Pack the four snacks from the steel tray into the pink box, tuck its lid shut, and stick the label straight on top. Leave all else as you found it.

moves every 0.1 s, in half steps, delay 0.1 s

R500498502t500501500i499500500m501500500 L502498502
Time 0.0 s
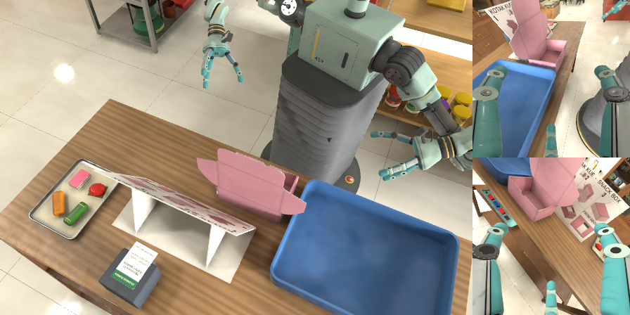C555 R482715481502549413400497496142t500418647i571541647m429541647e481686602 L606714395412546503484463592142t500582647i571459647m429459647e690741422

R482508486504500500500t500509500i492496500m508496500 L502494502
R452522463510502499500t500512500i490494500m510494500 L502488502
R418534449518504496500t500511500i491494500m509494500 L500482502
R394540450523506493500t500507499i491495499m509495499 L498478500
R384536475529508491500t500506500i491495500m509495500 L500476500
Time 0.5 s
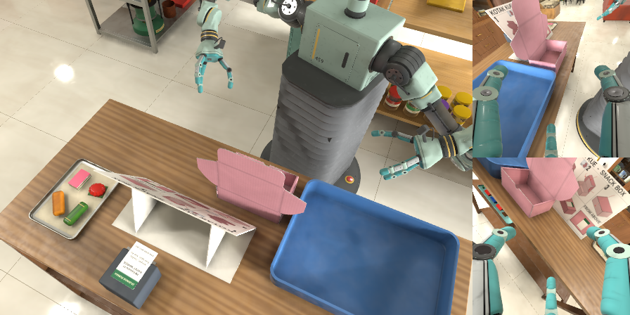C555 R474719475502554416400498497121t500431647i560534647m440534647e477694596 L606713395412547503484463592142t500582647i571459647m429459647e690740421

R382532507531508490500t500505500i491495500m509495500 L502476502
R386526539533510490500t500506500i490494500m510494500 L504476504
R390524561531512492500t500507500i490494500m510494500 L502478504
R393524572532514494500t500508500i490494500m510494500 L502478504
R398526580534516496500t500508500i490494500m510494500 L500478502
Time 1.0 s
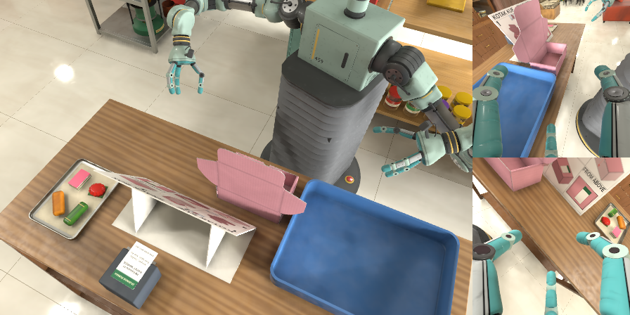C555 R450726479501571430400505503092t500441647i545526647m455526647e471701585 L606708395412547503484463592142t500582647i571459647m429459647e691738419

R403526585534518498500t500508500i491495500m509495500 L502478502
R407526587536522498500t500508500i496497500m504497500 L502478500
R428520573528520499500t500509500i497498500m503498500 L502482502
R457512545518514498500t500501500
Rt500507499i488493497m512493497
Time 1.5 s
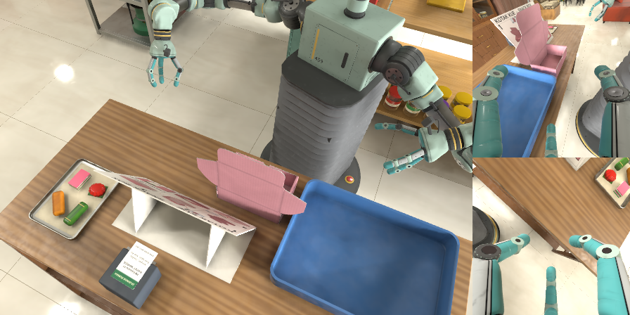C555 R431732495495585447402505517069t500454647i535520647m465520647e470699584 L606705395412547503484463592142t500582647i571459647m429459647e691735416

Rt500504500i499500500m501500500
Rt500505500
Rt500503500
Ri502501500m498501500
hold
R502496502 L502496502
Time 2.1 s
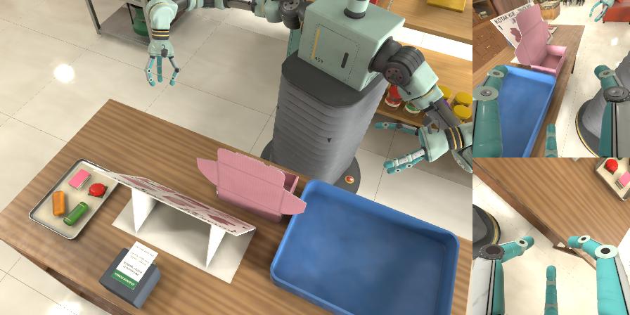C555 R430733496495586449402505519062t500461646i534520647m466520647e470699584 L606704395412547503484463592142t500582647i571459647m429459647e691734416

R502494502
hold
L502496502
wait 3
B500499501
B501494507
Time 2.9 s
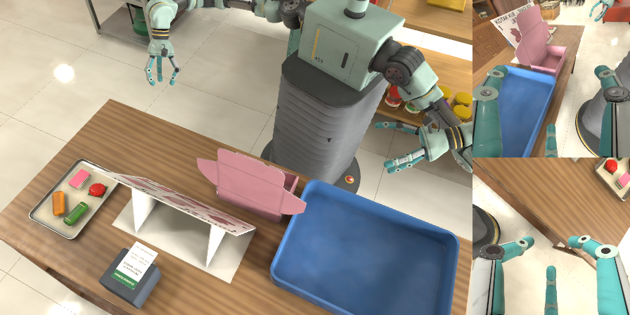C555 R430732496495586449402505519062t500461646i534520647m466520647e470699584 L606704395412547503484463592142t500582647i571459647m429459647e691734416

L502498502 B504485517
B507474530
B511463542
B514453553
B517445563
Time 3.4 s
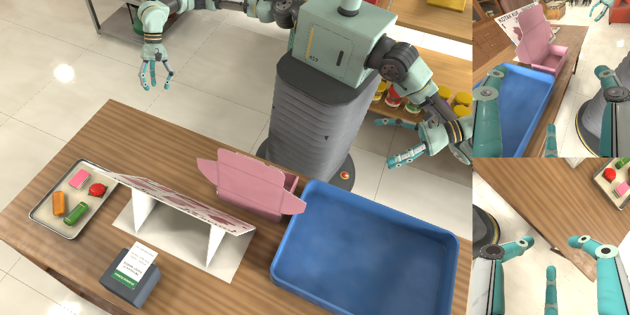C555 R424732488498586449401505512062t500461646i534520647m466520647e456699578 L607704400411546497477463590142t500582647i571459647m429459647e689734427

B518440570
B520435576
B522432579
B523431581
B522432579
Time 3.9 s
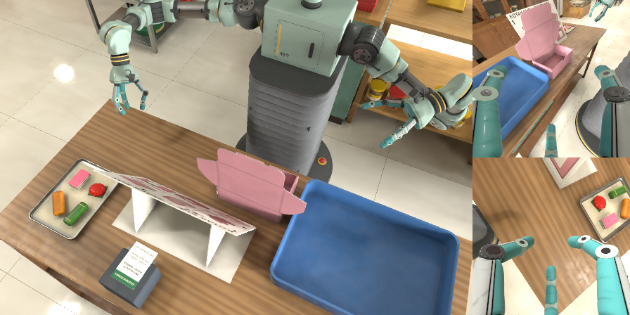C555 R405732458511586450401505487062t500461646i534520647m466520647e415699553 L604704418415546475456463582142t500582647i571459647m429459647e678734464

B521433577
B519437572
B517443566
B515451557
B512460547
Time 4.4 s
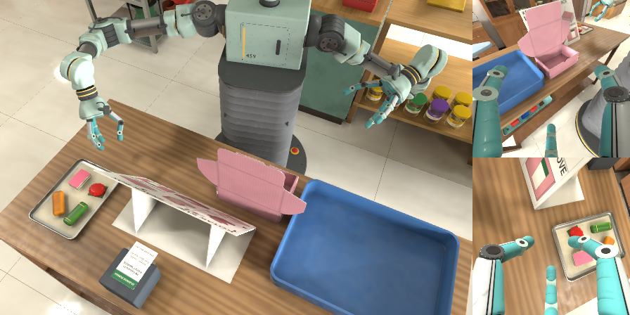C555 R394733422524586455408505462062t500461646i534520647m466520647e380699517 L596704435425547454436464568142t500582647i571459647m429459647e657734499

B509469536
B505480523
B502490511
hold
hold
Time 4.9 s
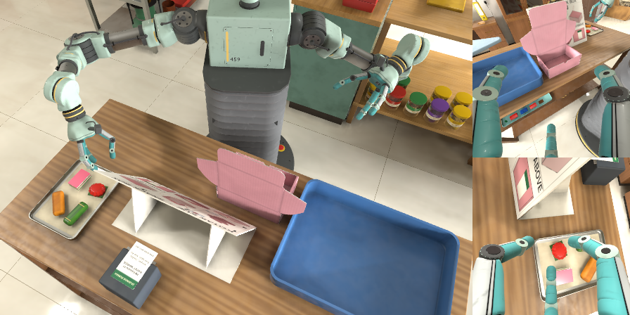C555 R392733406529586458413505452062t500461646i534520647m466520647e368698499 L592704441430547446429464560142t500582647i571459647m429459647e645734512

hold
hold
hold
hold
hold
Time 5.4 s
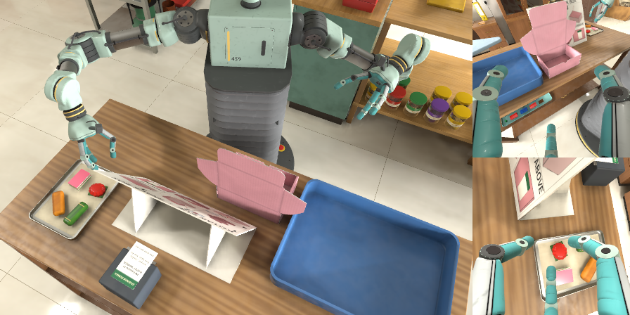C555 R393732406528586458413505452062t500461646i534520647m466520647e368699499 L593704441430547446429463560142t500582647i571459647m429459647e645734512

hold
R478522498495512507500
R451544493489524513500
R431556492488536519500
R427548492486540522500
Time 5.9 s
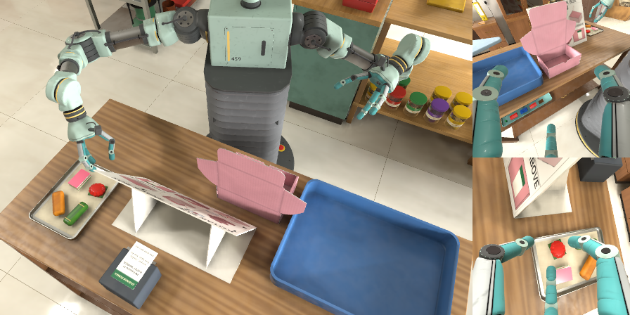C555 R391734406526586456411503454062t500461646i534520647m466520647e367699501 L593704441430547446429463560142t500582647i571459647m429459647e645734512

R427536498489540523500
R432526502491540525500
R435516511493540525500
R440514517495540527500
R448518518495540525500
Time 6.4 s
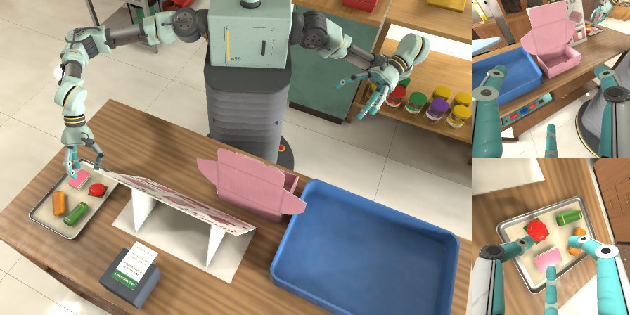C555 R374743404496584446403484483062t500461646i534520647m466520647e366699506 L593704441430547446429463560142t500582647i571459647m429459647e645734512

R461526514497538525500
R477522511496526517500
R491512505497514510500
hold
hold
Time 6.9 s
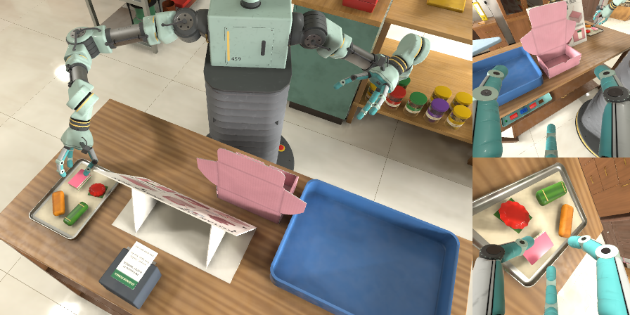C555 R366748407472580447405470505062t500461646i534520647m466520647e366699507 L593704441430547446429463560142t500582647i571459647m429459647e645734512

hold
R502516498
R501534494
R499544492502500500500
R497540492
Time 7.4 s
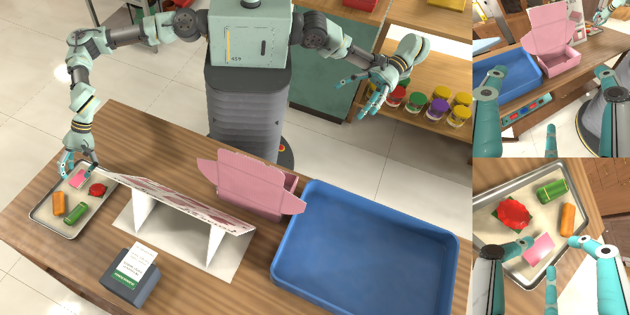C555 R366751406471580447405470506062t500461646i534520647m466520647e366700506 L593704441430547446429463560142t500582647i571459647m429459647e645734512

R497532494
R498524496
hold
R500504500
hold
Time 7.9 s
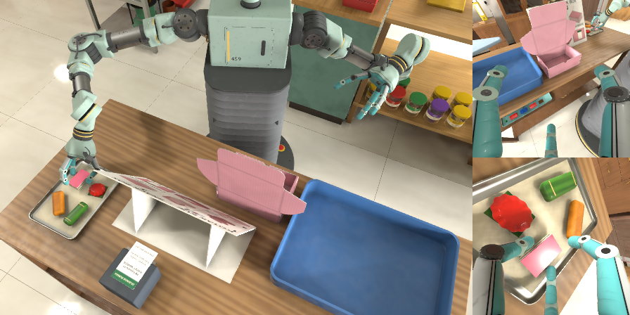C555 R366757405471580448405470506062t500461646i534520647m466520647e367703504 L593704441430547446429463560142t500582647i571459647m429459647e645734512

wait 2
R500500502t500508500i493496500m507496500
Rt500512500i490494500m510494500
Rt500512500i490494500m510494500
R500500502t500503499i496498499m504498499
Rt500502498i496498498m505496497
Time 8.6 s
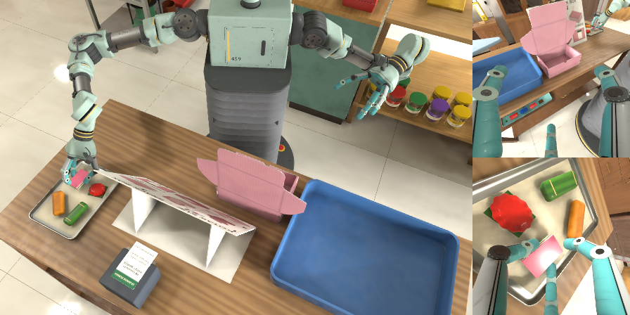C555 R366758405471580447405470506046t500469647i527515647m473516647e367704504 L593704441430547446429463560142t500582647i571459647m429459647e645734512

Rm504496498
Rt500506499i496497499m506495498
R500494502m505495499
R500476502500500498500
R504454502499500494500
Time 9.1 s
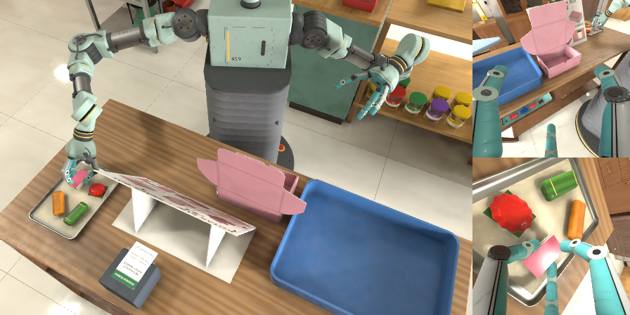C555 R366758405471580448405470506038t500471646i520511645m476515646e367704504 L593704441430547446429463560142t500582647i571459647m429459647e645734512

R514424502498500484500
R530402503497498474500
R551390508496496462500
R572388512495494456500
R593396518495494456500
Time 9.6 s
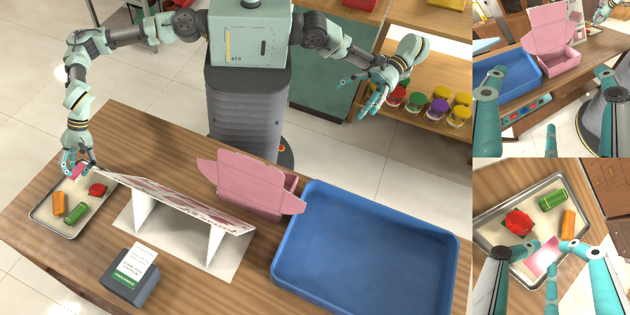C555 R370744405481582446402481505036t500472646i519511645m477515646e366699506 L593704441430547446429463560142t500582647i571459647m429459647e645734512

R609408520495494458500
R619424523496496462500m503494498
R626438526498496466500
R632448525499496470500
R635456523499498474500
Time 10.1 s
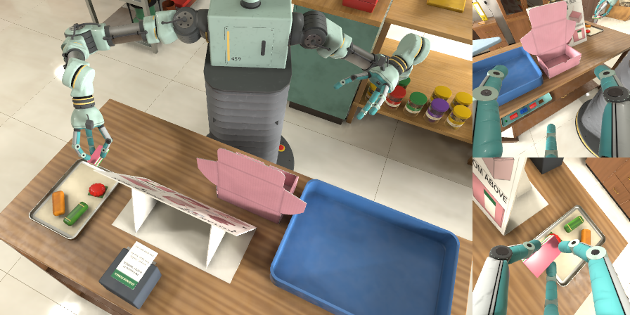C555 R392726409507582444401510502035t500473646i519511645m476514646e366696507 L593704441430547446429463560142t500582647i571459647m429459647e645734512

R639464520500498478500
R639470518502500480500
R641476516502500484500
R642480512505502487500
R644484510505502491500
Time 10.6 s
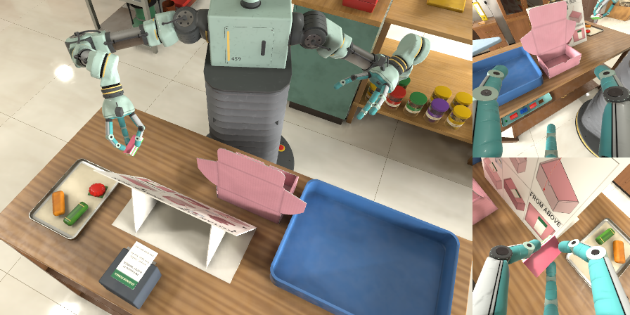C555 R420719413520580444403525502035t500473646i519511645m476513646e368699497 L593704441430547446429463560142t500582647i571459647m429459647e645734512

R646488506507502495500
R645492504508504499500
R647496499508504501500
R646500496509506505500
R646504492511506507500
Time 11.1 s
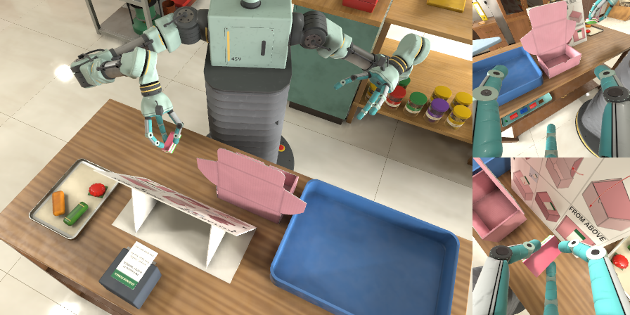C555 R450718414522582448404528505035t500473646i519511645m476513646e380701471 L593704441430547446429463560142t500582647i571459647m429459647e645734512

R644510488513508513500
R643516484514508517500e639432376
R641526480516510520500e649416393
R634534477517512524500e653416408
R616542477517512524500e649428429
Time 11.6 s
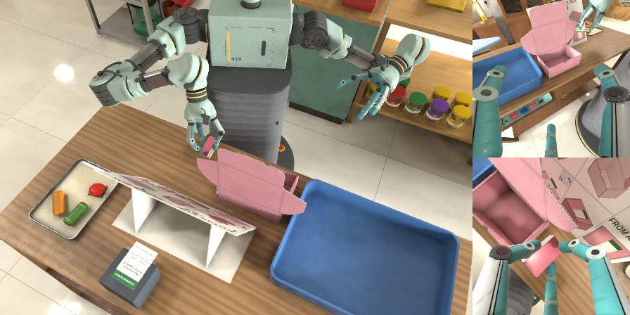C555 R476720412513588454403520512035t500473646i519511645m476513646e406690444 L593704441430547446429463560142t500582647i571459647m429459647e645734512

R598546477515512524500e639450446
R574548480515510522500
R557546484512508519500
R535530490508504513500
hold
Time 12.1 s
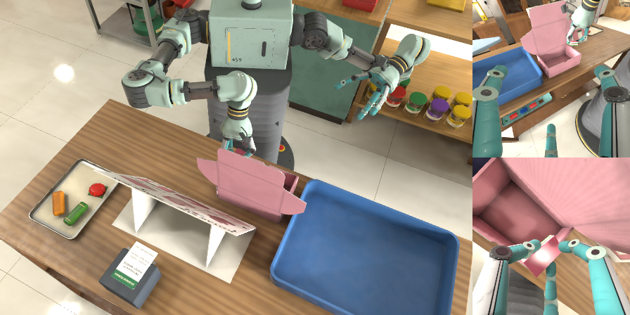C555 R499731407492593465402500522035t500473646i519511645m476513646e434680432 L594704441430546446429463560142t500582647i571459647m429459647e645734512

hold
R498498502500500500500
hold
hold
R509520495505504507500
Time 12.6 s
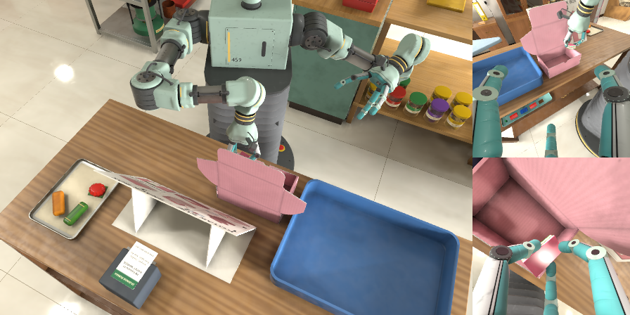C555 R501733406489594467403496522035t500473646i519511645m476513646e438680431 L593704441430546446429463560142t500582647i571459647m429459647e645734512

R519544488510508515500
R522568483514510521500e575508487
R518578482515510522500e577516489
R506580485513510523500e569526490
R497580490512510521500
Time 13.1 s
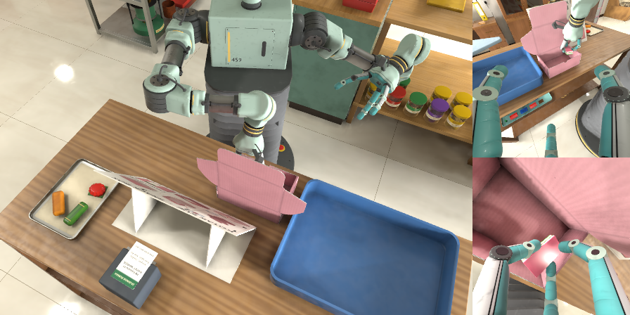C555 R504742404478594474405485526035t500473646i519511645m476513646e448681430 L594704441430546446429463560142t500582647i571459647m429459647e645734512

R493570495508508515500
R494558499
R496542500m502496499
R498528500
R498514502500500500500
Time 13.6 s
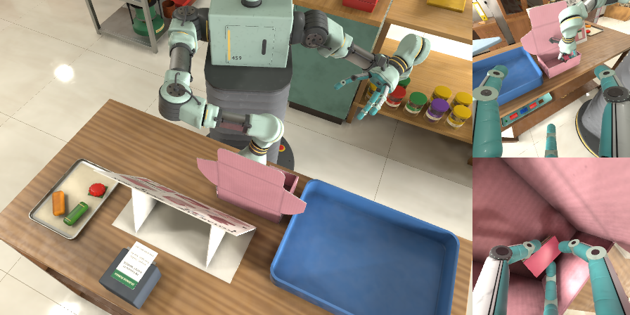C555 R504756402467592480408474530035t500473646i519511645m476513646e455689429 L593704441430546446429463560142t500582647i571459647m429459647e644734513

R498506502
hold
hold
hold
hold
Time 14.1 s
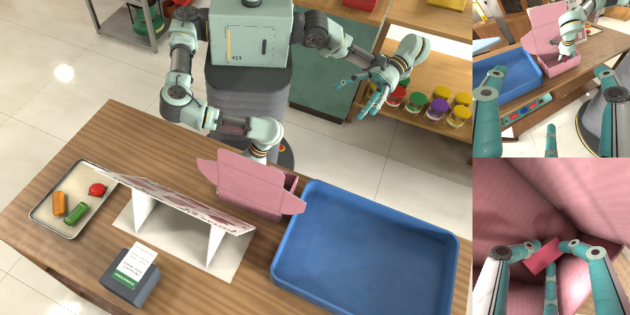C555 R504759402467592481408474530035t500473646i519511645m476513646e455690429 L593704441430546446429463560142t500582647i571459647m429459647e644734513

hold
R496498502
R494498503
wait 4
R498494502t500502499m502498499
R498490502t500501500m501500500
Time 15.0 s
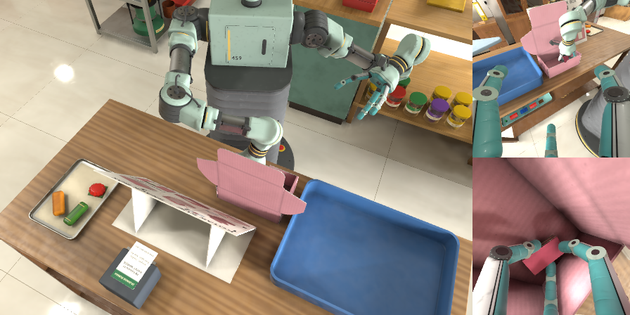C555 R503759402467592481408474530035t500473646i519511645m476513646e455690429 L593704441430546446429463560142t500582647i571459647m429459647e644734513

R498474502t500498500i501501500m499501500
R498454504t500497500i503502500m497501500
R497424506496500500500t500496500i504502500m496501500
R491398511492500503500t500495500i507504501m495502500
R478382521488498503500i507504501m496502500
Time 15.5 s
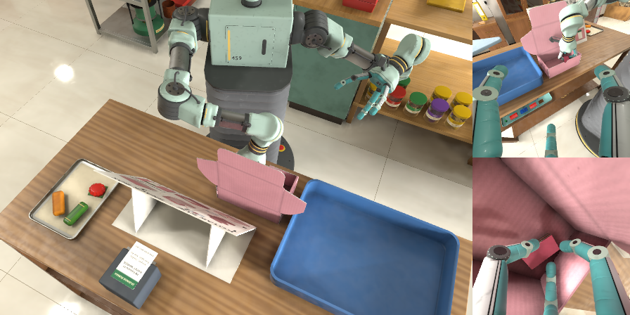C555 R503753402467592480408474530042t500469646i522512645m473515646e455686429 L593704441430546446429463560142t500582647i571459647m429459647e644734513

R461374529485498506500i506504501m498502500
R435382533481496506500t500499500i504503501e442410521
R413392536477496507500e425418527
R393412534477496507500
R381426530477496509500
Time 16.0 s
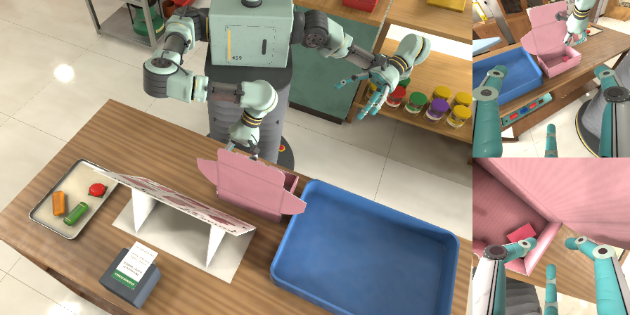C555 R494730407465588469408474531053t500465646i529517646m470517646e446667432 L594704441430546446429463560142t500582647i571459647m429459647e644734513

R370442525481496508500
R365454519481496508500
R361464514485498508500e382462564
R358474510487498508500i501500500e381470572
R357480502489498507500
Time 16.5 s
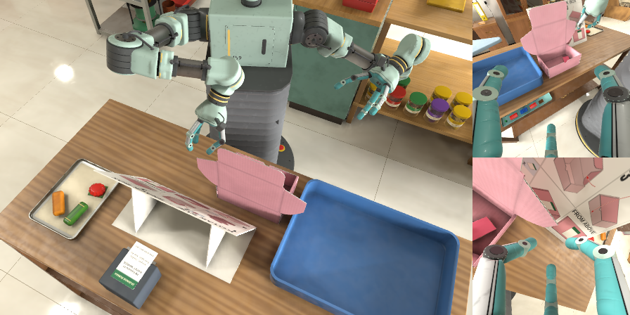C555 R469717411462581455409475532053t500465646i530517646m470517646e422656442 L593704441430546446429463560142t500582647i571459647m429459647e644734513

R357486496489496505500
R356490490491496505500
R356494486493496505500
R357498480
R358502474496496504500
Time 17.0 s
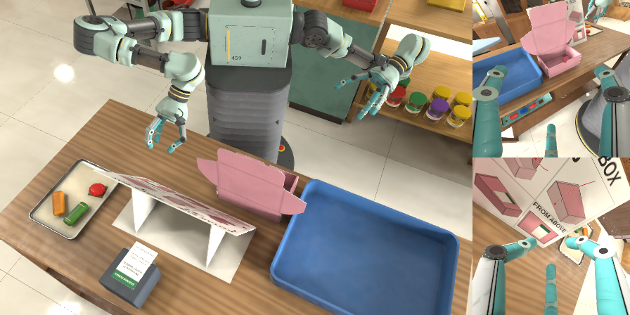C555 R439715409460576448409473532054t500465646i531517646m470517646e397655459 L593704441430546446429463560142t500582647i571459647m429459647e644734513

R359506468498496502500
R361512463500494502500
R365516459502494502500
R366522455502494502500
R369530448504492500500
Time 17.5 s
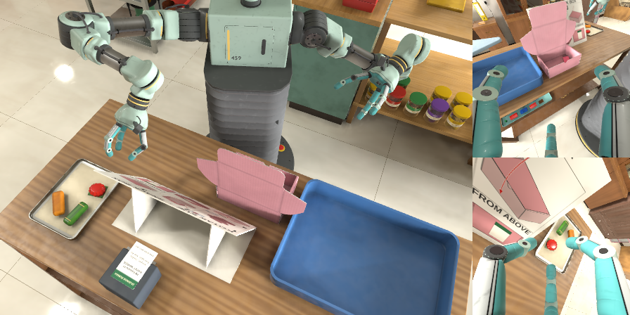C555 R411716402461575447408472529054t500465646i531517646m470517646e380664477 L593704441430546446429463560142t500582647i571459647m429459647e644734513

R373536444504492498500
R380546439506488495500
R388556436507488495500
R400570435509484495500
R414580435509484493500
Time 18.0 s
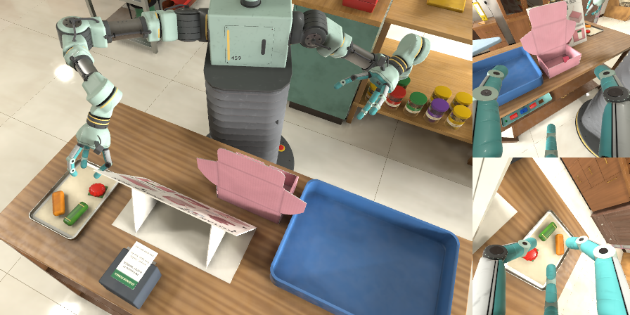C555 R386725390465578448406473521054t500465646i531517646m470517646e374674483 L593704441430546446429463560142t500582647i571459647m429459647e644734513

R435586441509484493500
R454582447507484493500
R473574457506486495500
R484564468504488496500
R494544481
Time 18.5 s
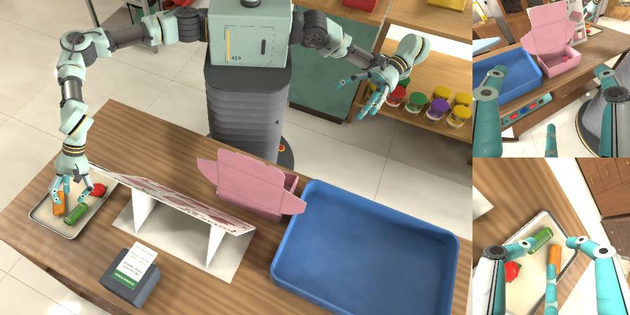C555 R372742377474583450403476509054t500465646i531517646m470517646e377682476 L593704441430547446429463560142t500582647i571459647m429459647e644734513

R499522492502496498500
hold
hold
R500496502
hold
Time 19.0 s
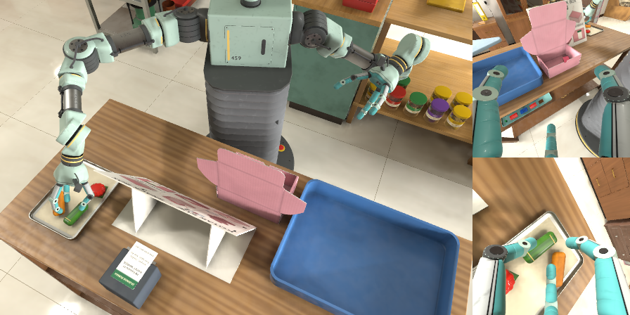C555 R372748375477584451403477506054t500465646i531517646m470517646e378684473 L593704441430547446429463560142t500582647i571459647m429459647e644734513

R498506500498500502500i499500500
R498524496496502504500
R495540494
R495544494496502504500
R495536494
R498528496
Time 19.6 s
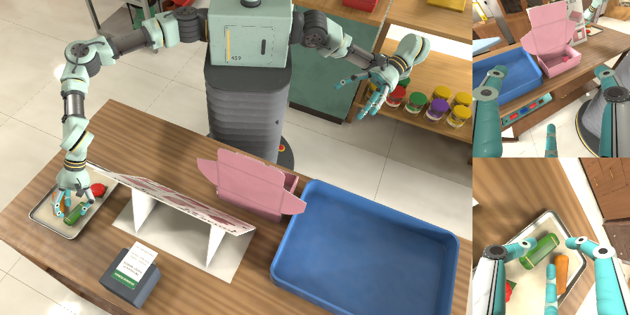C555 R371753374475583450403475507053t500465646i530517646m470517646e379687472 L593704441430547446429463560142t500582647i571459647m429459647e644734513

R498518498
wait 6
R502496502
hold
hold
R502500502t500508500i493496500m507496500
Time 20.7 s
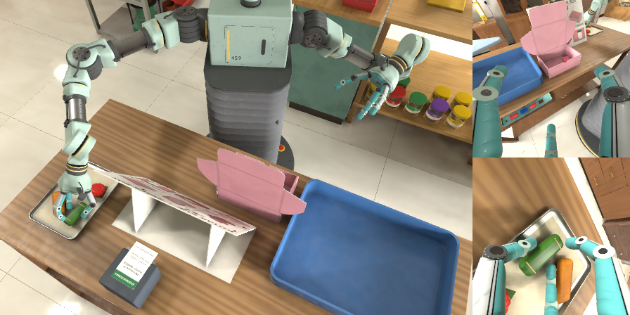C555 R371757373474582449404474507053t500465646i530517646m470517646e379689471 L593704441430547446429463560142t500582647i571459647m429459647e644734513

Rt500511500i490494500m510494500
Rt500511500i490494500m510494500
R500500502t500502499i497498499m504498499
Rt500503498i497498498m505497497
R500498502
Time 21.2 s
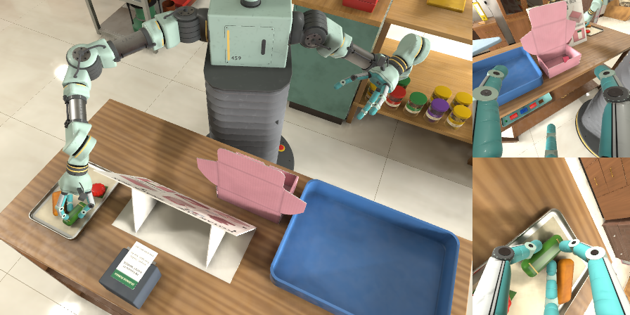C555 R371758373474582449404474507034t500475647i520512646m478514647e380689470 L593704441430547446429463560142t500582647i571459647m429459647e644734513

Rt500505499i496498499m505496498
R500494502
R500478502m503495499
R501456506
R504426516498498500500
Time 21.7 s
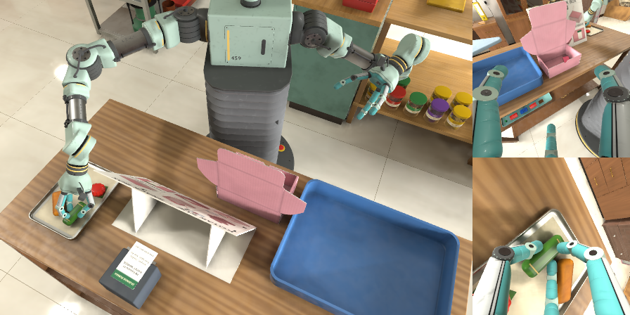C555 R371757373474582449404474507029t500476646i516509644m479513646e380689470 L593704441430547446429463560142t500582647i571459647m429459647e644734513

R509402529496500500500
R525390543492500501500
R543386556492500501500
R566394565492502503500
R582404569492502503500
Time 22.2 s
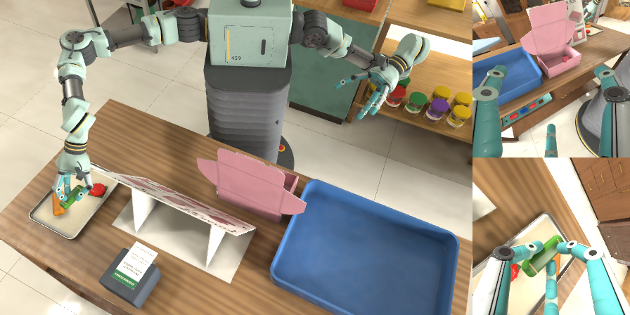C555 R375737380474580446404474508028t500476646i516509644m479512646e375682479 L593704441430547446429463560142t500582647i571459647m429459647e644734513

R596420570492504503500
R606432568492504503500
R614442568494506503500
R620450567496506502500
R626458562498506502500
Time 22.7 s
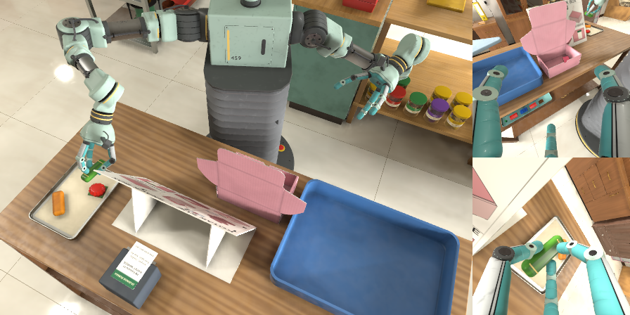C555 R395722393471576442405473512028t500476646i516509644m479512646e372676486 L593704441430547446429463560142t500582647i571459647m429459647e644734513

R628464560498508504500
R631470556498508504500e550440430
R635476553500508504500
R636482547502508504500
R638486543503508506500
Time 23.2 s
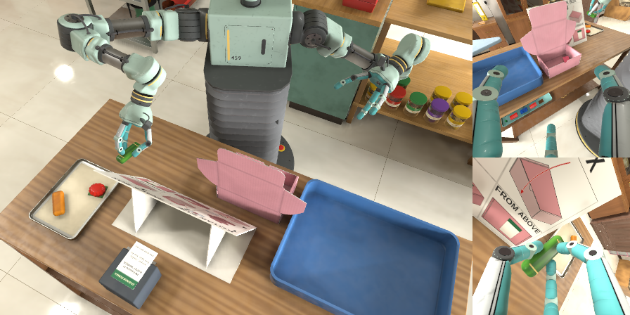C555 R421716405466575443406470517028t500476646i516509644m480512646e380666476 L593704441430547446429463560142t500582647i571459647m429459647e644734513

R639490537505508506500
R641494532505508506500
R642500526507508505500
R641506520507510507500
R642512510509510507500
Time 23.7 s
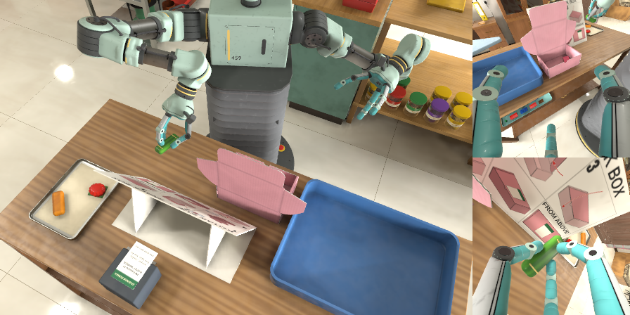C555 R450715412460575447409466521028t500476646i516509644m480512646e403654455 L593704441430547446429463560142t500582647i571459647m429459647e644734513

R641518504509510507500e671482424
R638524494511510507500
R635532487511510507500
R630542477513510507500
R623550470513508507500
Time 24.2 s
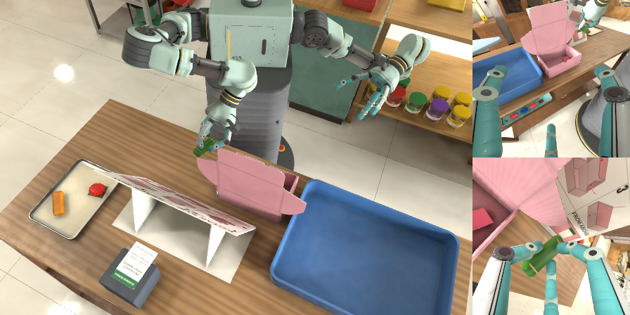C555 R478720412451576456413459526028t500476646i516509644m479512646e437650439 L594704441430547446429463560142t500582647i571459647m429459647e644734513

R607554466513508507500
R588554464511506507500
R569550468509506505500
R551544472506504503500
R530530482
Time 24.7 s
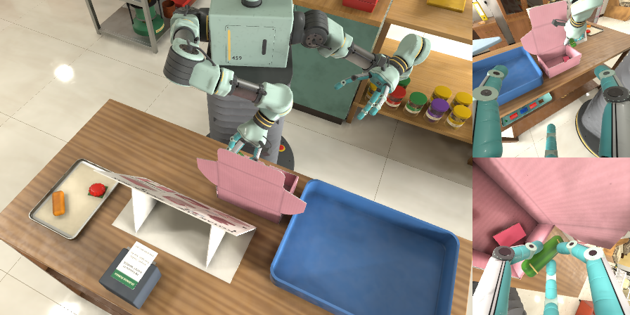C555 R498731405445576466417452527028t500476646i516509644m479512646e464659434 L594704441430547446429463560142t500582647i571459647m429459647e644734513

hold
hold
hold
R498498502
hold
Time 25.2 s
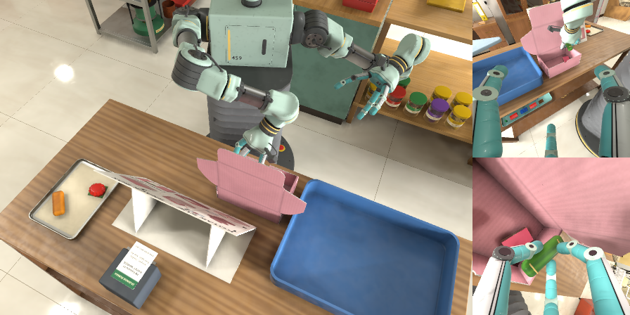C555 R501734403445576467417451527028t500476646i516509644m479512646e469663434 L593704441430546446429463560142t500582647i571459647m429459647e644734513

R507508495
R519526486504502502500e532538494
R529546475506504503500
R537560468508506503500
R536568466506506503500
R533572468506504503500
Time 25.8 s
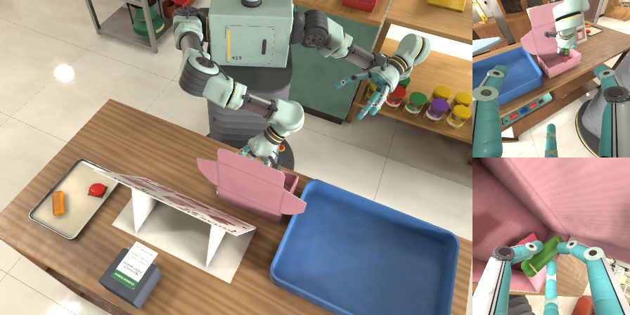C555 R505740399443577470418449527028t500476646i516509644m479512646e475670433 L593704441430546446429463560142t500582647i571459647m429459647e644734513

R521568475506502503500
R512560485
R505546493
R500534498
R498522500
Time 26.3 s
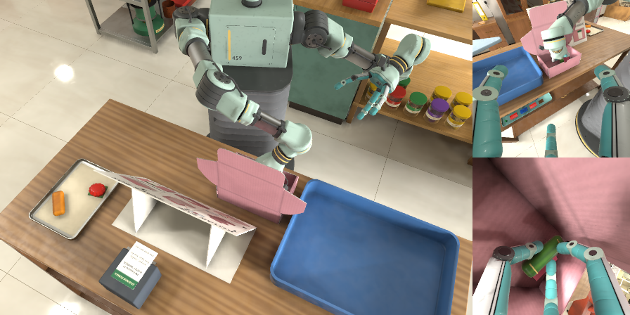C555 R510754394441577475420446526028t500476646i516509644m480512646e484682433 L593704441430546446429463560142t500582647i571459647m429459647e644734512

R498510502t500504499m502495499
hold
hold
hold
hold
